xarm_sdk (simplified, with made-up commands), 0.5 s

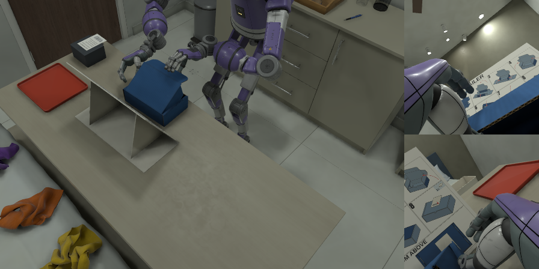R 627 -133 81, 69 59 -43, 65 -76 -1, 30, tips 16 25 125, 21 70 125, 5 69 125, -12 70 122. L 531 33 154, 85 2 -53, -53 -2 -85, 70, tips 15 -4 124, 21 -89 125, 4 -89 125, -12 -90 122. Base. Camera 1312 853 1121, -49 -41 -77, -66 75 3
right.set_servo_cartesian([627.0, -133.3, 80.8, -179.1, -64.5, 39.5])
right.set_gripper_position(264)
right.move_thumb(16.0, 24.7, 124.7)
right.move_index(20.8, 69.6, 125.4)
right.move_middle(4.5, 69.4, 125.3)
right.move_ring(-12.0, 70.1, 122.0)
left.set_servo_cartesian([530.5, 33.1, 154.3, -122.2, -0.1, -88.3])
left.set_gripper_position(622)
left.move_thumb(15.2, -4.0, 124.3)
left.move_index(20.9, -89.3, 125.4)
left.move_middle(4.1, -89.1, 124.9)
left.move_ring(-12.5, -90.0, 121.9)
base.move(0.0, 0.0, 0.0)

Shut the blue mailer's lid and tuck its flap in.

right.set_servo_cartesian([626.6, -134.0, 74.2, -179.8, -63.8, 40.2])
right.set_gripper_position(273)
right.move_thumb(0.9, 23.5, 122.4)
right.move_index(20.8, 69.7, 125.2)
right.move_middle(4.5, 68.6, 125.3)
right.move_ring(-12.0, 69.6, 121.5)
left.set_servo_cartesian([537.0, 32.8, 172.4, -122.1, -0.2, -88.3])
left.set_gripper_position(616)
left.move_thumb(15.2, -4.3, 124.3)
left.move_index(20.9, -89.5, 125.4)
left.move_ring(-12.5, -90.2, 121.9)
